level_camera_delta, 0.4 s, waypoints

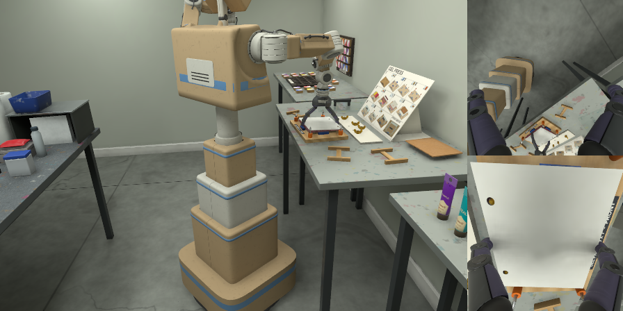R 396 556 1608, -5 100 -1, -99 -5 -9, 126, tips 0 -89 136, 0 87 138. L -28 282 2043, 0 100 0, 64 0 76, 126, tips 0 101 127, 0 -103 129. Base. Camera 1412, -2 40 92, 100 6 0

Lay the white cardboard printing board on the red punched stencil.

R500502500500500500500t500527511i500459512 L500500500499500501500t500501499i500500500 B500500501
